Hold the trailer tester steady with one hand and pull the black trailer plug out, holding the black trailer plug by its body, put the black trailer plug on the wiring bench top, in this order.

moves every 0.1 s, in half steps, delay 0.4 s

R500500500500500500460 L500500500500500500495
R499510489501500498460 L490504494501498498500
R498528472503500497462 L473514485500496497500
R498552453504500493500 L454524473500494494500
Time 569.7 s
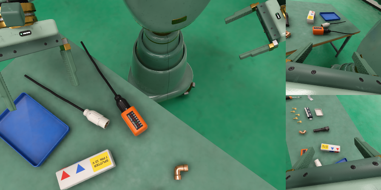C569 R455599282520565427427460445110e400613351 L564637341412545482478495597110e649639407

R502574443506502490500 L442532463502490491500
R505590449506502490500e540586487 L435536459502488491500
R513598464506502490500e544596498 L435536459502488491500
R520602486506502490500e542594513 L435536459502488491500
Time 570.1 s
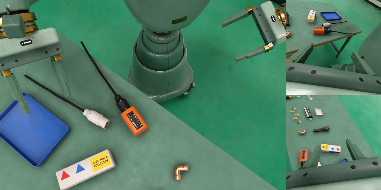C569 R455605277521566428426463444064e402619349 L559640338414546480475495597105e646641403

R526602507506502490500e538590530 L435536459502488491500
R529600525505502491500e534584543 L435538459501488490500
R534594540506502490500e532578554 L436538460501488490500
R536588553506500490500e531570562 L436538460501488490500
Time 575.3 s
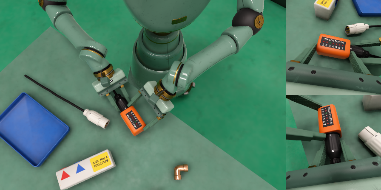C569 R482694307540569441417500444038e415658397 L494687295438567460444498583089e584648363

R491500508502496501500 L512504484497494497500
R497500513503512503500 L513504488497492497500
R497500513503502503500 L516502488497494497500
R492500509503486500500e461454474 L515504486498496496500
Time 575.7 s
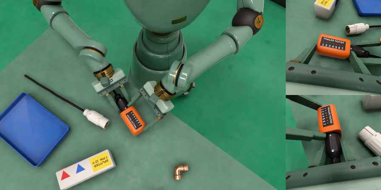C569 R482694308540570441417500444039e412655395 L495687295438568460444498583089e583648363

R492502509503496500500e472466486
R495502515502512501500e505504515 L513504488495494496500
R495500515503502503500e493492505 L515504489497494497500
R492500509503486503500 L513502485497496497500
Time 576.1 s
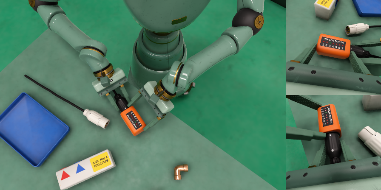C569 R482694308540570441417499444039e410653393 L495687295438568460444498583089e584648363

R492500509502496501500 L513504482498494496500
R495502512502512501500 L513504485497492495500
R497500513503502503500 L516504488497494497500
R492500509503486503500 L515502486497496497500
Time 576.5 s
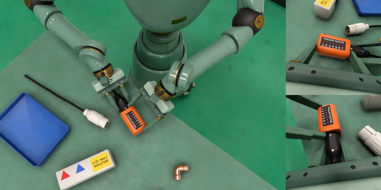C569 R481694308540570441417500444039e408651391 L495687295438567460444498583089e584648363

R491500508502490501500
R492502512502502501500 L513504485497496495500
R495500515503504503500
R495500512 L516504488497494497500
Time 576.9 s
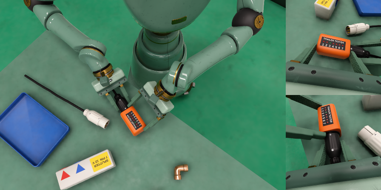C569 R481694308540570441417500444039e408650391 L495687295438568460444498583089e583648363

hold
hold
R495500512502506501500 L516504485498492496500
R495500515502510501500 L517504483498490496500
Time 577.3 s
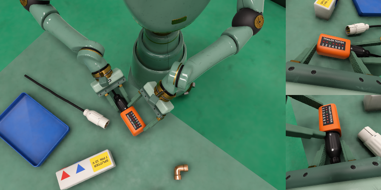C569 R481694308542569441418500442039e406649390 L494687295438568461445498583089e583648363

R492500512503498500500 L517504480497494497500
R489500509504484501500e469460484 L517504480495496496500
R491502511503496503500e490486502 L517504480495492496500
R495502515503512503500e515518529 L517504483497492495500
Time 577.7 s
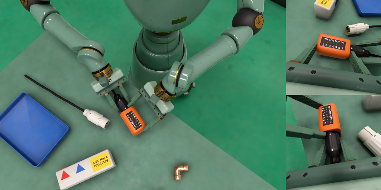C569 R481694308540569440417499444039e408651392 L494687295438568461445498583089e584648363

R494502516503502503500e496494510 L519504485497494495500
R490500512503486503500e469460484 L517504480495496496500
R490502512503496503500e486482501 L516504479495492496500
R494502516503510503500e513516527 L519504482497490495500
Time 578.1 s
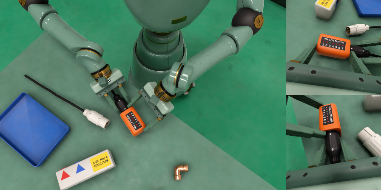C569 R481694308541569441418500443039e408651392 L494687295438568460445498583089e583648363

R496502517503500503500 L520504483495494496500
R491502513503486503500 L519504482495496496500
R491502511504496501500 L517504480497492495500
R493502515504512501500 L519504482497490495500
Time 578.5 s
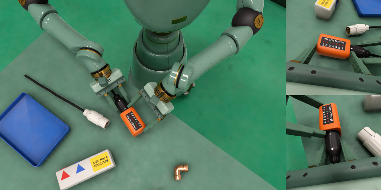C569 R480694308542569441419500442039e406648391 L494687294438568460444498583089e583647363

R494502516503502503500 L520504483495494496500
R491502513503486503500 L519504482495496496500
R491502513503496503500 L517504480495492496500
R493502515503512503500 L517504483497490495500
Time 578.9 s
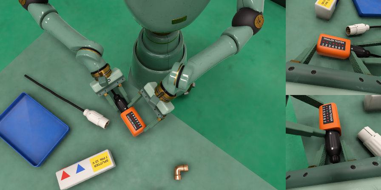C569 R480694308542569441419500442039e406648391 L494687294438568460444498583089e583647363

R494500516503502503500e498498514 L520502483495494496500
R490500512504484501500e471460485 L517502480495496496500
R488502511503488500500e477468493 L516504479
R491502513502502501500e498496514 L516504482497494495500e505492494
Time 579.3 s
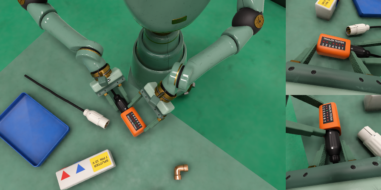C569 R480694308541569441418500443039e407650392 L495687294438568460444498583089e584647363

R494502516503506503500
hold
hold
R497502516503506503500 L517504483495488496500
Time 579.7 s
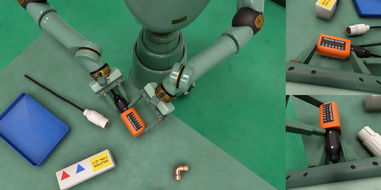C569 R480694308544569442420500440039e405647391 L494687294438568460444498583089e583647363

R498502517503510503500 L519504485495484496500
R494502513503496503500 L519504485495492496500
R486502507503482503500 L517504480495498496500
R489502509503496503500 L514504481497494495500
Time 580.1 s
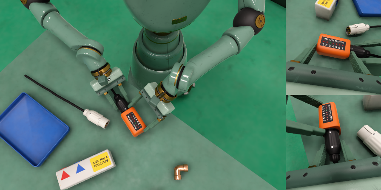C569 R480694309542569441418500442039e406648392 L495687294438568461445497583089e584646362

R497502516503512503500 L516504485497488495500
R495500515503502503500 L519504487498494496500
R488500508504486501500 L517504483497500497500
R489502509504498501500e492488503 L513504482495494496500
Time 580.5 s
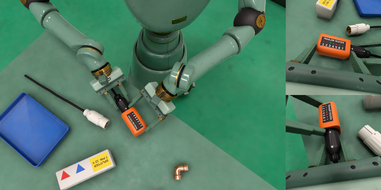C569 R480694309543569442420500441039e405647391 L495687294438567460444498582089e584647363

R497504516503514503500 L515504486497488495500
R495502515503502503500 L518504489498494496500
R488500508503486503500 L516504485497500497500
R491502508503496503500 L513504482495494496500
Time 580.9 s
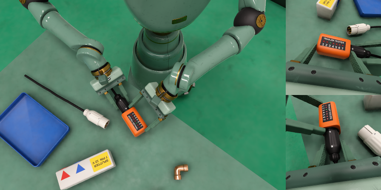C569 R480694309543569442420500441039e405646390 L495687294438568460444497583089e584647362

R500502516502514501500 L515504486497488495500
R500500516502510501500 L518502489498490496500
R494500510503496503500 L516502488497496497500
R490500505503492503500
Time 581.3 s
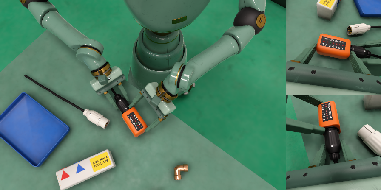C569 R480694309543569442420500441039e405647391 L495687294438568460443498582089e584647362

L509502487
hold
hold
hold
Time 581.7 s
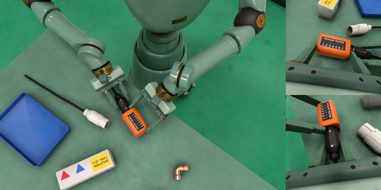C569 R480694310541570441418500443039e406648392 L496687294439568459442498582089e584647362

hold
R492498512e498494517
R484498521
R480500520498494499500
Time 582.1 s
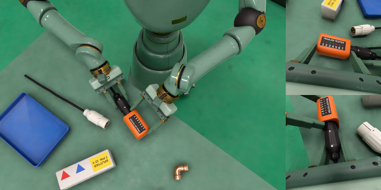C569 R479694311541571442418500442038e405647392 L497687292441568457441500581089e584647362

R479500509498486499500e463442481
R475500502500480500500e450414454
R472500502500476500500e452400440
R475502502498480499500e468416448
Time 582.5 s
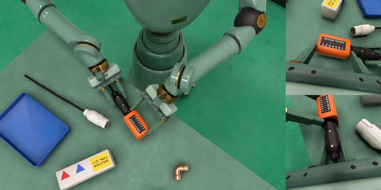C569 R477694313541570442419500442038e404645395 L497687292441568457441500581089e584646362

R483506501498488499500e485448463
R490508502500494500500e494478482
R496508502e498496496
R499504502e499500502
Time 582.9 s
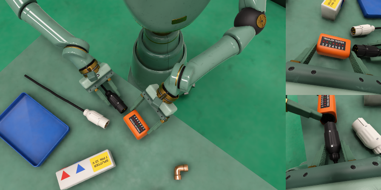C569 R472694314550570449428500430038e395629388 L497687292441568457441500581089e585646362

hold
hold
hold
R500500500500500500527 L500502500500500500519
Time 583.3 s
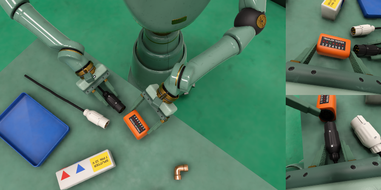C569 R470696315552570451431500428038e393622383 L497687292441568457441500581089e585647362

hold
hold
R502500501
R502492501 L505492507
R500476500 L515480513
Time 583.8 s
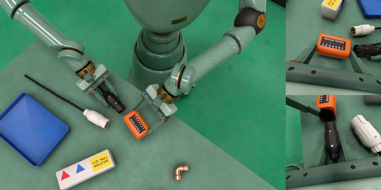C569 R470696315552570451431500428066e393622383 L497687292441568457441499581108e585647362

R498452499 L530462521
R497432497e490460512 L545442531
R491420495e494476534 L551428536
R487414491e498496551 L552422537
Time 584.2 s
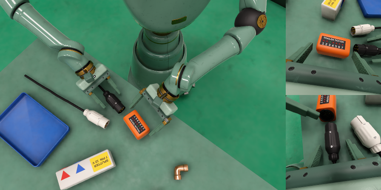C569 R470695314552570450431500428065e393622383 L498686293441568457441500581108e585647362

R484424491e500502545 L545428534
R487442491e501506533 L533444526
R491464492e503510518 L519464514
R495482496e501504508 L508482507
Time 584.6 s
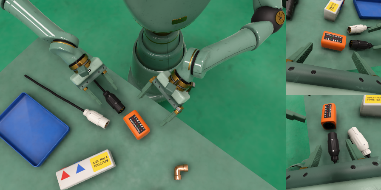C569 R468680313552570451431500428065e392616386 L507674299441568456441500580108e597644363

L503496503e505490494
Le503490497
hold
R500500500
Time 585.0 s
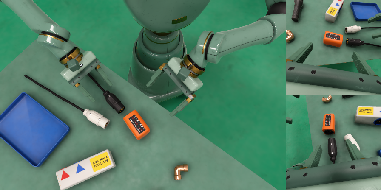C569 R466670312552570451431500428065e392617393 L513664304441568456441500581108e607640363

hold
hold
hold
hold
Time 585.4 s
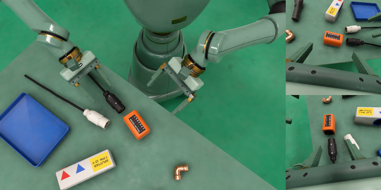C569 R466670312552570451431500428065e392616393 L514664304441568457441500581108e608638362

hold
hold
hold
hold
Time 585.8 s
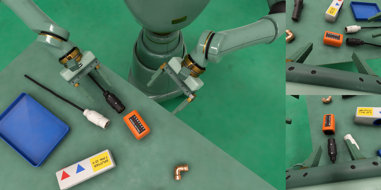C569 R466670312552570451431500428065e392616393 L514664304441568457441500581108e608638362

hold
hold
hold
hold
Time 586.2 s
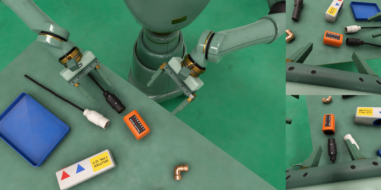C569 R466670312552570451431500428065e392616393 L514664304441568457441500581108e608638362

done
